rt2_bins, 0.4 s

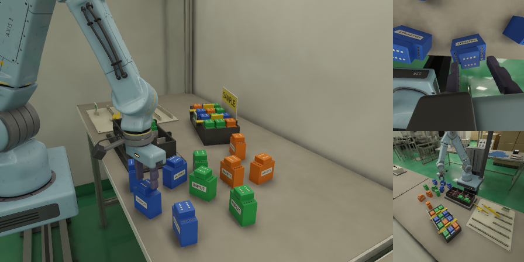R 331 -214 88, 0 0 -100, 28 -96 0, 48. Base. Camera 170 -791 441, 44 81 -38, 88 -47 1

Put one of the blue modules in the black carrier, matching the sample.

0 129 126 114 128 128 129 84 128 128 128
